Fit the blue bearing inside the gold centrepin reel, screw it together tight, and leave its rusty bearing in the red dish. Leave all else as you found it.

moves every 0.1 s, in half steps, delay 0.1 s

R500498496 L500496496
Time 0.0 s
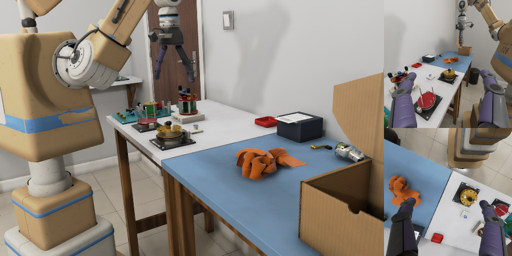C517 R480542514500600500424500566126t500426646i500574647e483466457 L404546597582507443443496418126t500575646i500426647e304554600

B500501498
B501502491
B502504482
B503506473
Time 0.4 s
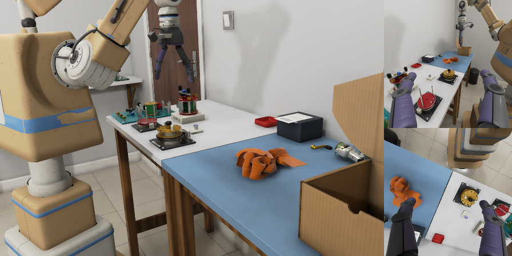C517 R480542512500600500426500567126t500426646i500574647e482466456 L406545597581507442442496419126t500575646i500426647e305554601

B503508465
R498498498 L498498498 B504510456
B506512448
B507514441
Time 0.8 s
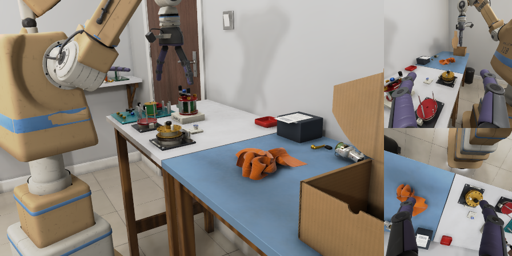C517 R481542505500600500433500574126t500426646i500574647e477466450 L415546597574507433433496425126t500575646i500426647e315554611

B507516433
B507517429
B508517425
B509518419
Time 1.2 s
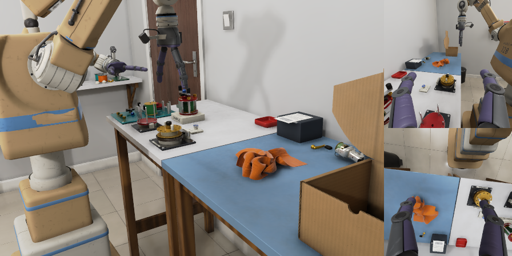C517 R479542493500600500449500586126t500426646i500574647e466466439 L433546596560507420420496440126t500575646i500426647e336554627

B510519415
B510520413
B510520413
B510521412
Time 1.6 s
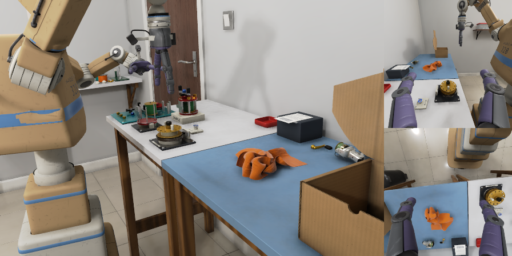C517 R474542477500600500471500596126t500426646i500574647e449466429 L454546588539507408408496461126t500575646i500426647e367554642

B509520415
B509519416
B509518417
B509518422
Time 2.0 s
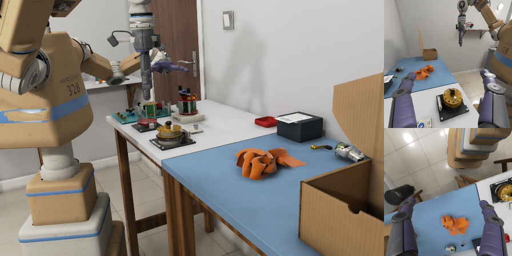C517 R465542463500600500495500600126t500426646i500574647e429466423 L473546576516507401401496484126t500575646i500426647e402554649

B508517428
B508516432
B507514439
B506513445
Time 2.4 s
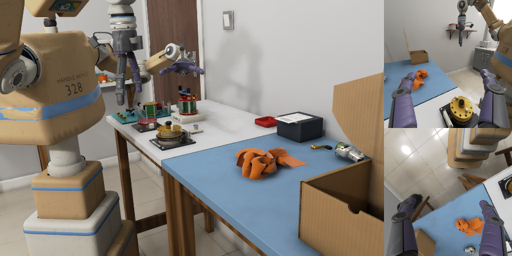C517 R456542454500600500515500599126t500426646i500574647e411466421 L486546563495507400400496504126t500575646i500426647e432554649

B504511454
B504509463
B503506471
B502504480
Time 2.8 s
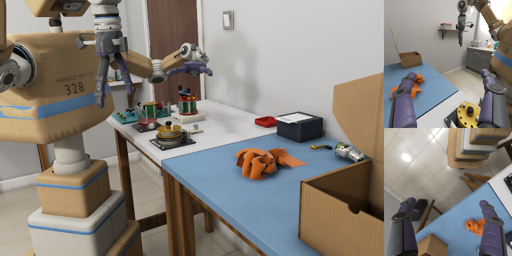C517 R449542449500600500528500596126t500426646i500574647e400466422 L493546553483507402402496517126t500575646i500426647e452554645

B501503489
hold
hold
hold
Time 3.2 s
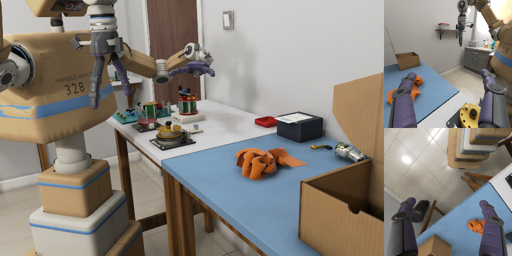C517 R448542448500600500530500595126t500426646i500574647e396466423 L494546551480507402402496520126t500575646i500426647e458554643

hold
L494498497501500488500t500495500i500506500
L492500499503502474500t500488500i500512500
L488504499505506450500t500488500i500512500
L486508497507510426500t500490500i500511500
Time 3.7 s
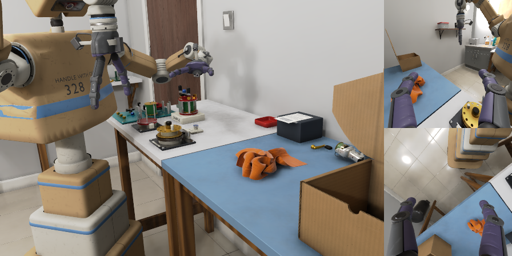C517 R448542448500600500530500595126t500426646i500574647e397466423 L494546551480509402402504520120t500569646i500432647e457553644

L480512496509518404500t500493500i500511500
L478514496510524393500t500495500i500511500
L478514496511532385500t500495500i500511500
L478514496511538385500t500494500i500511500
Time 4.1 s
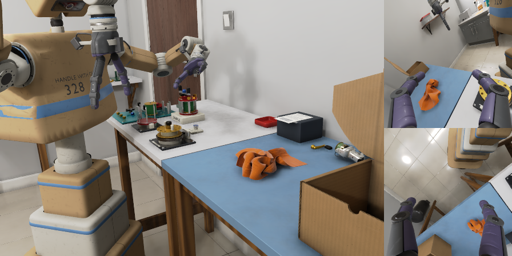C517 R448542448500600500530500595126t500426646i500574647e397466423 L491549550481527406425558532094t500557646i500446647e459545647

L478516496513546389500t500493500i500511500
L478516496514552393500t500492500i500511500
L478514494516558397500t500492500i500512500e528462483
L476514494516564399500t500492500i500512500e526454484
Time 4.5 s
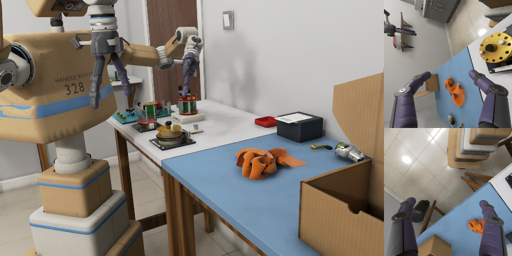C517 R448542448500600500530500595126t500426646i500574647e397466423 L487554550484550415501586550074t500549646i500459647e462538646

L476514494518570401500t500492500i500505500e526446482
L478516494517574407500t500492500i500505500e526442480
L478516494519580411500t500489500e527438474
L476514494522586416500t500495499i500510498e529430467
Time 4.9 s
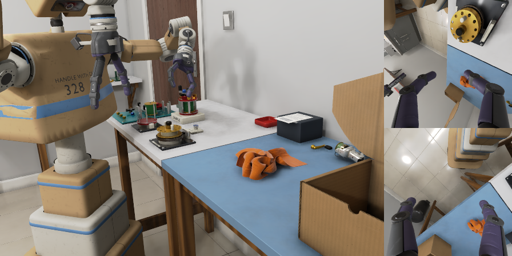C517 R448542448500600500530500595126t500426646i500574647e397466423 L483558549488570429576553539055t500540646i500468647e467528643

L476514494524590422500t500479494i500532488e528424463
L478516494525592428500t500494499i500507498e525424452
L478516494524596434500t500500501i500491502e521424446
L478516494526602440500e520426438
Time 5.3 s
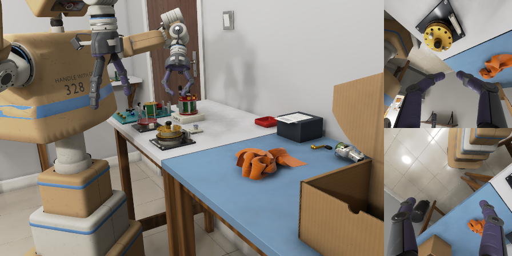C517 R448542448500600500530500595126t500426646i500574647e397466423 L479562548493585448599498484017t500523643i500489641e472513636

L478516494529604447500e517424427
L476516494531608451500e514424421
L476516494532608459500e510432415
L478518496534608465500e501434410
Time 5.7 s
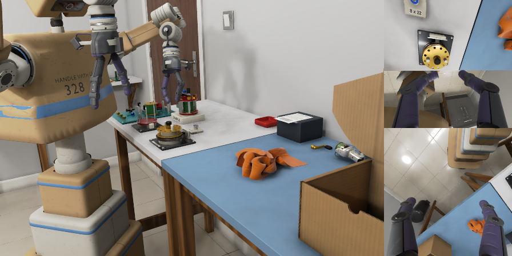C517 R448542448500600500530500595126t500426646i500574647e397466423 L475567548499595470556476421041t500530646i500472646e475497622

L480516496531598475500e496446413
L482512496526584482500e497464425
L486508497519562490500
L492504499513538493500
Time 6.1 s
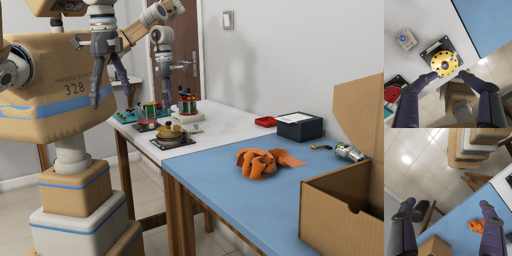C517 R447542447500600500530500595126t500426646i500574647e397466423 L472570547504599491487491401042t500530646i500471646e475486605

L496500500506518497500
hold
L498498502
hold
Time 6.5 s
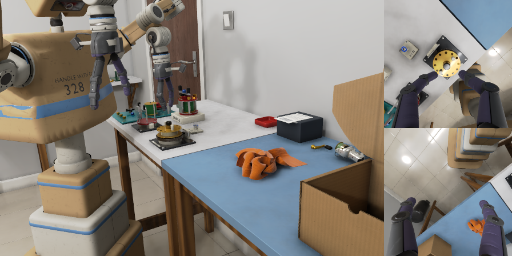C517 R447542447500600500530500595126t500426646i500574647e397466423 L471571547506600496469498405042t500530646i500471646e475485600

hold
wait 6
L496496502
hold
hold
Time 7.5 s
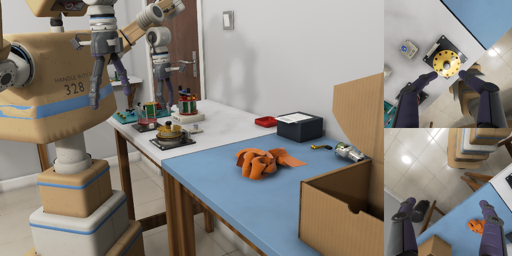C517 R448542447500600500530500595126t500426646i500574647e397466423 L471571547506600496470498405042t500530646i500471646e475485601

hold
L498500500502510500500t500495499i500507499
L498502502502522500500t500479493i500529489
L498508502502538500500t500492498i500511497
L498512502504556500500t500478491i500531486
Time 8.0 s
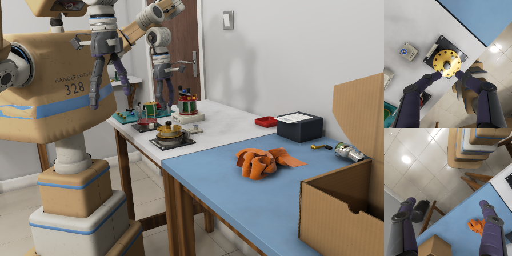C517 R448542447500600500530500595126t500426646i500574647e397466423 L471572547505600496460499408015t500518643i500486642e475485600

L498518502506578501500t500510504i500486506
L498520502506592501500e505508490
L498522504506598503500e505508490
L498522504506600503500e507510491
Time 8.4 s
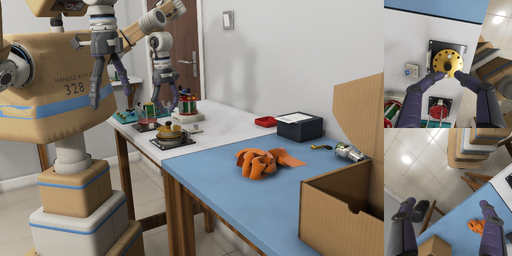C517 R448542447500600500530500595126t500426646i500574647e397466423 L471576547503600498417501444025t500523645i500481646e477487599

L498522502504590502500e509514491
L498522502502578502500e509514493
L498524502502554502500i500499500
L498526502500534500500
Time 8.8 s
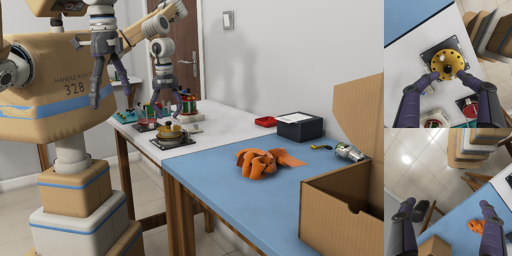C517 R448542447500600500530500595126t500426646i500574647e397466423 L471581548500600500400500500033t500526646i500476647e478489597

L498524502500516500500
L498520502
hold
hold
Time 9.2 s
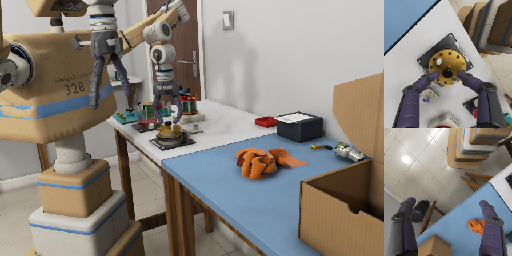C517 R448542447500600500530500595126t500426646i500574647e397466423 L471586548500600500401500511034t500526646i500475647e480493595

L498498502
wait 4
L498498500t500495500i500505500
L500500498
Lt500495500i500505500
L498500500t500495500i500505500
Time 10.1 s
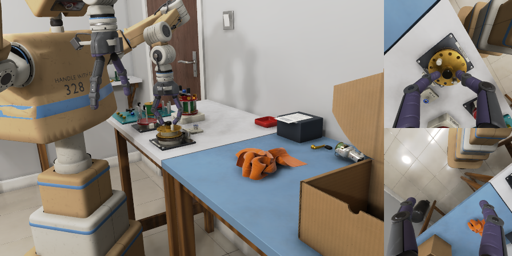C517 R447542447500600500530500595126t500426646i500574647e397466423 L471586548500600500401500511027t500522646i500478647e480493595

Lt500495500i500505500
Lt500495500i500505500
Lt500499500i500502500
Lt500485493i500523489
L498498502500494500500t500471484i500542473
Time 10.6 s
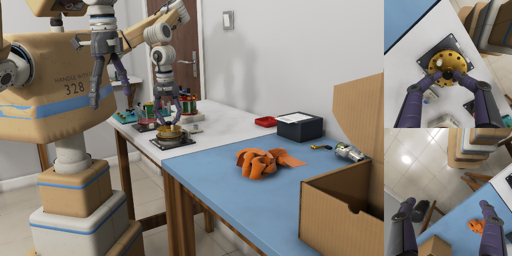C517 R447542447500600500530500595126t500426646i500574647e397466423 L471587548500600500401500511019t500517647i500482647e480493595

L498498502500486500500t500462474i500552457
L498496502500472500500t500463475i500551459
L498496502500456500500
L498496502500434500500t500464476
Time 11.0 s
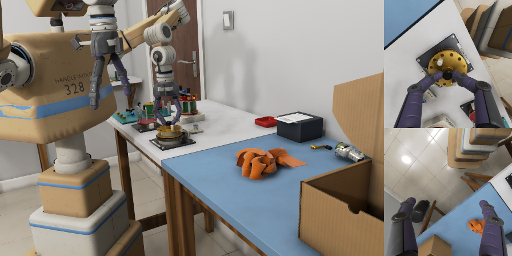C517 R448542447500600500530500595126t500426646i500574647e397466423 L471587548500600500400500501014t500515645i500484646e480494595

L498496502500416500500
L498496502500398500500e500502500
L498494502500388500500
L498494502500380500500
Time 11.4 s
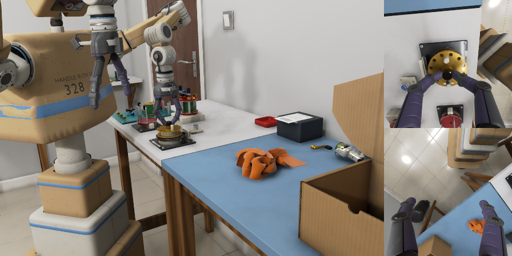C517 R448542447500600500530500595126t500426646i500574647e397466423 L471587548500600500415500447014t500515645i500484646e481495595

L498496502500380500500
L498496502500378500500
L498496502500380500500e500502500
L496494502500378500500
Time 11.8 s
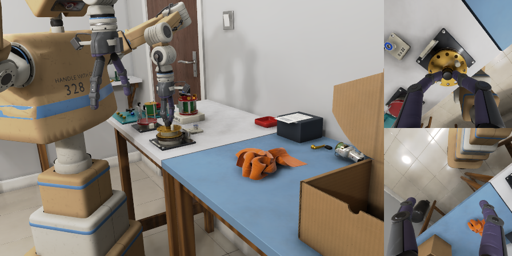C517 R448542447500600500530500595126t500426646i500574647e396466423 L471587547500600500483500401014t500515645i500484646e481496596

L496494502500378500500e492484495
L496496502500378500500
L496496502500378500500
L496496502500380500500e502504500
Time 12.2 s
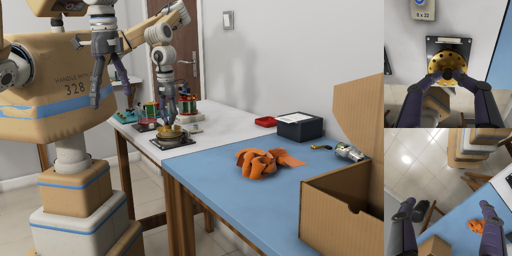C517 R448542447500600500530500595126t500426646i500574647e396466423 L471587548500600500564500423014t500515645i500484646e481495596

L496496502500382500500
L496494500500378500500
L496494500500378500500
L496496500500380500500e500500498
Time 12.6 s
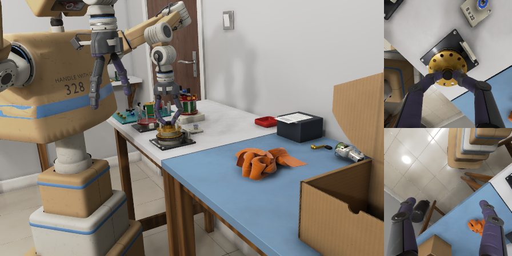C517 R448542447500600500530500595126t500426646i500574647e396466423 L471587548500600500600500497014t500515645i500484646e481496596

L496496500500380500500e492484495
L496494500500378500500
L496494500500382500500
L496496500500390500500e502504498
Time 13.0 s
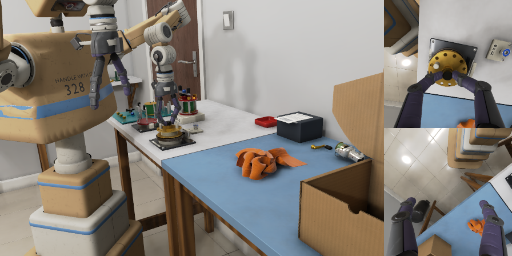C517 R447542448500600500530500595126t500426646i500574647e396466423 L471587548500600500568500573014t500515645i500484646e480495596

L496494498500404500500
L498494498500430500500
L498496500500452500500
L498496500500476500500
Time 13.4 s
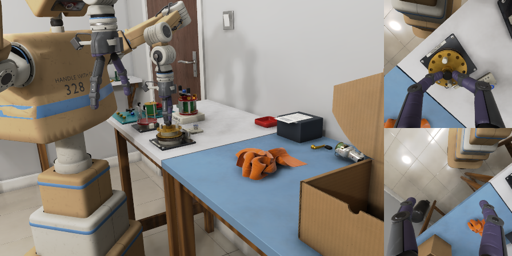C517 R448542448500600500530500595126t500426646i500574647e396466423 L471587548500600500508500600014t500515645i500484646e481495596

L498494500500492500500
hold
hold
L498494500500502500500t500471484i500542473
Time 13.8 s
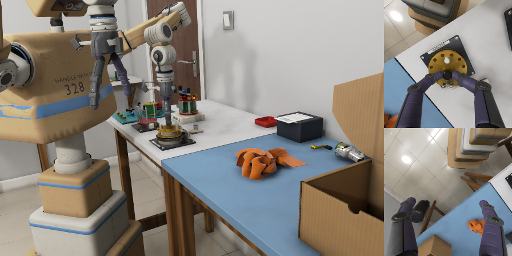C517 R448542448500600500530500595126t500426646i500574647e397466423 L471587548500600500497500600014t500515645i500484646e481496596

L498492498500504500500t500490496i500517494
L498488498500508500500t500501500i500499500
L498486500500516500500t500503500i500497500
L498484500500536500500t500502499i500496499
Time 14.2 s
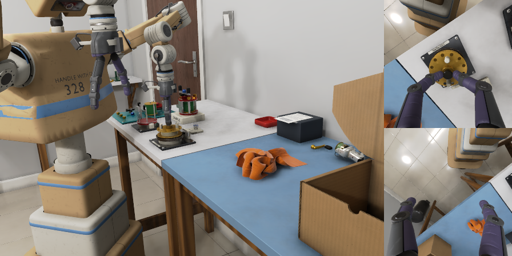C517 R448542448500600500530500595126t500426646i500574647e397466423 L471586548499600500501500600018t500518646i500483647e481496596

L498484502500560500500i500497500e494486501
L498490502500588500500t500501500e494486499
L498494502500608500500t500502501i500498501e496490500
L498498502500618500500t500503501
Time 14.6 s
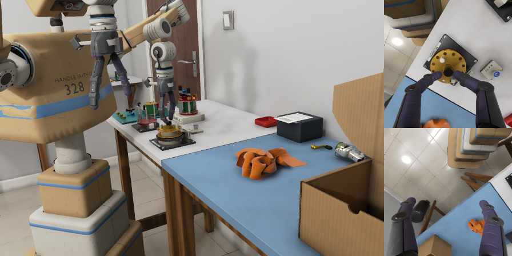C517 R447542447500600500530500595126t500426646i500574647e397466423 L471584548499600500547500588022t500519645i500480646e480493596

L498498502500622500500
L498498502500620500500e496494496
L498498500498622500500
L498498500498622500500
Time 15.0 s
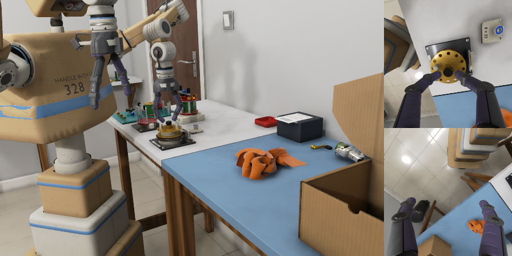C517 R448542447500600500530500595126t500426646i500574647e397466423 L471584548500600500597500523026t500522646i500479647e479492596

L498498502500622500500e496492498
L498498502500622500500
L498496500498620500500
L498496502498622500500
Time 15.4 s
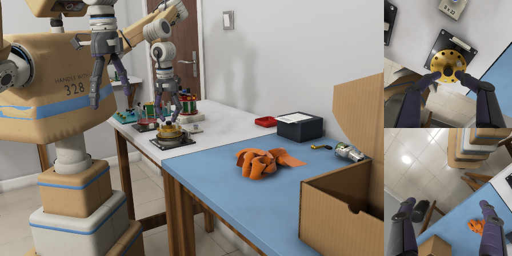C517 R447542447500600500530500595126t500426646i500574647e396466423 L471584547499600500580501440026t500522646i500479647e478490596

L498498502500620498500e496492496
L498498502500622498500
L498498500500622500500
L498498502500620502500e496492498
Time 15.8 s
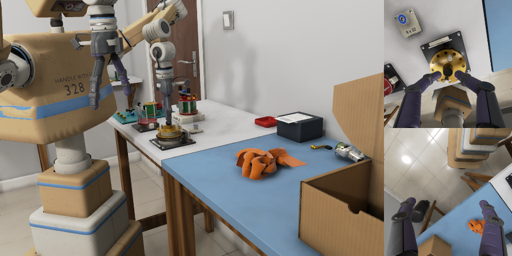C517 R447542447500600500530500595126t500426646i500574647e396466423 L471584548500600500508500400026t500522646i500479647e478489595

L498498502500618500500
L498502502498602500500
L498508500498578500500
L500512502500548500500
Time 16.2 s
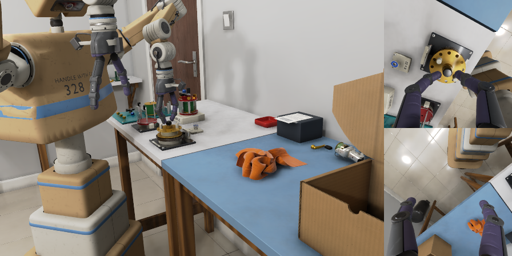C517 R447542447500600500530500595126t500426646i500574647e397466423 L471584548500600500437500423026t500522646i500479647e477488595

L498510502500526500500
L498506502500510500500
hold
hold
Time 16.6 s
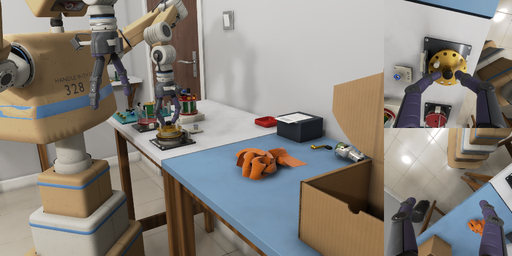C517 R448542447500600500530500595126t500426646i500574647e397466423 L471587548500600500424500435026t500522646i500479647e478489594

hold
Lt500496501i500505500
L498496500500496500500
L498498500500494500500t500495500i500506500
L498498500500490500500t500494500i500501500
L498498502500478500500t500498499i500502499
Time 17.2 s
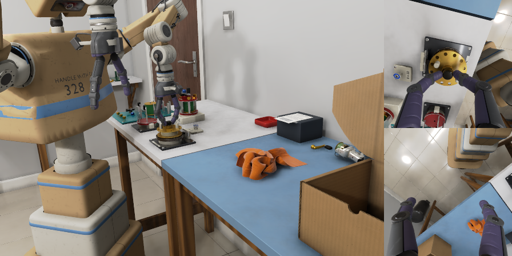C517 R448542447500600500530500595126t500426646i500574647e397466423 L471587548500600500426500433019t500518646i500482647e478489594

L498498502500462500500t500491496i500515494
L498498502500430498500t500483492i500528487e500500498
L498498502500400498500t500476488i500535481
L498496502500384500500
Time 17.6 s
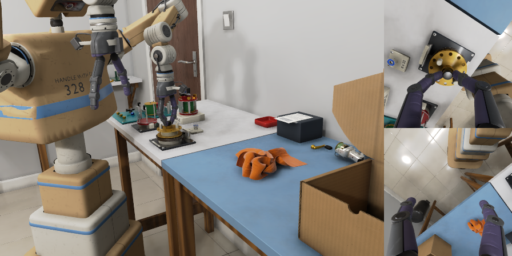C517 R448542447500600500530500595126t500426646i500574647e397466423 L471587548500600500456500410016t500516646i500484646e478490594

L498496500500384500500
L498496500500380500500e502504500
L498496502500380500500
L498496502500380500500
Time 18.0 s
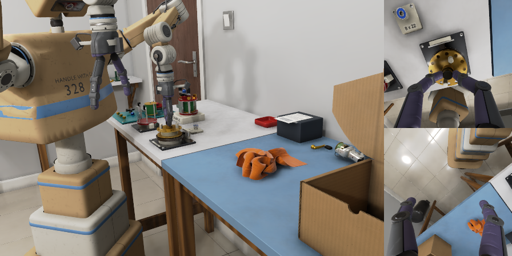C517 R448542447500600500530500595126t500426646i500574647e396466423 L471587548500600500536500407015t500516646i500484646e479491595

L498496502500382500500
L498496500500380500500e502504498
L498496502500384500500
L496496502500380500500
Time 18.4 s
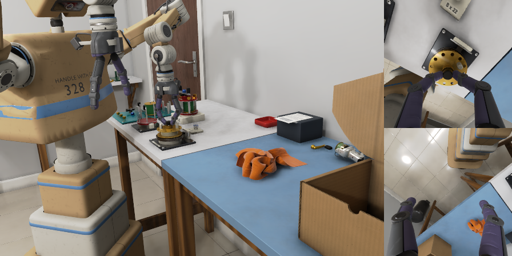C517 R448542447500600500530500595126t500426646i500574647e396466423 L471586548500600500593500464015t500516646i500484646e479492595

L496496502500380500500
L496496500500382500500e502504498
L496496500500380500500
L496496500500382500500
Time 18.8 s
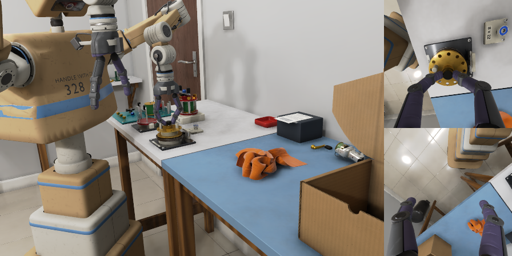C517 R448542447500600500530500595126t500426646i500574647e396466423 L471586548500600500589500546015t500516646i500484646e480494596

L498496500500382502500
L498496500500382502500e502506502
L496496500500382500500
L496496500500380500500
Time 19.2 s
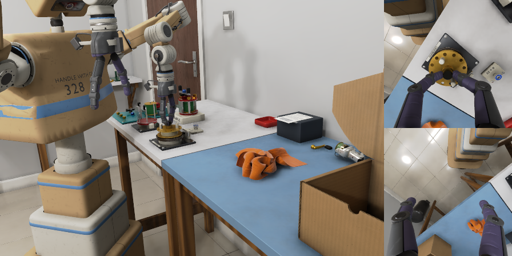C517 R448542448500600500530500595126t500426646i500574647e396466423 L471586548500600500526500597015t500516646i500484646e481495596

L498496500500384500500
L498496500500390500500e502504500
L498496500500402500500
L498496500500428500500
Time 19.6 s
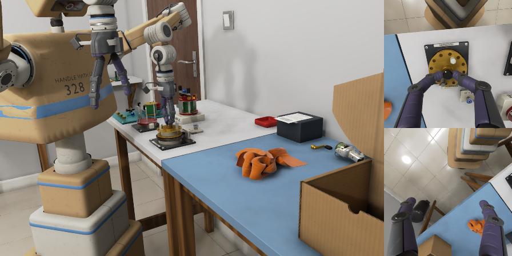C517 R448542448500600500530500595126t500426646i500574647e396466423 L471586548500600500449500586015t500516646i500484646e481496596

L498496500500452500500
L498496500500478500500
hold
hold
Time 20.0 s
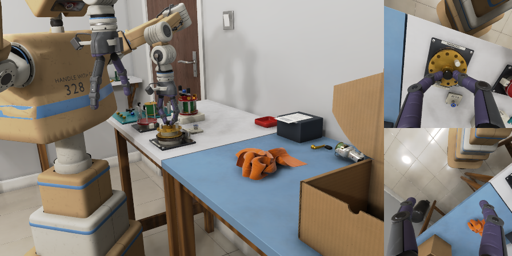C517 R448542447500600500530500595126t500426646i500574647e396466423 L471586548500600500426500568015t500516646i500484646e481497596

L498494500t500482492i500526488
L498494500500504500500t500494498i500509497
L498490500500508500500t500501500i500499500
L498486500500516500500t500503500i500497500
L498484500500536500500t500504500i500496500
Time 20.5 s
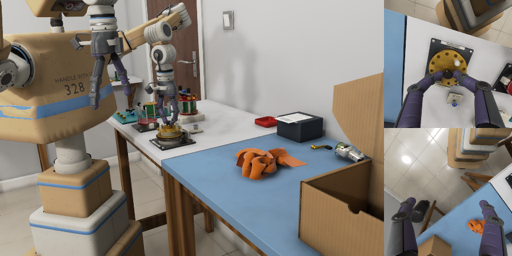C517 R448542447500600500530500595126t500426646i500574647e397466423 L471586548500600500429500571019t500518646i500483647e481497596

L498486502500560500500e494486499
L498492502500586500500i500497500e496490500
L498496502500606500500t500501500e496492498
L498498502500616500500t500501500
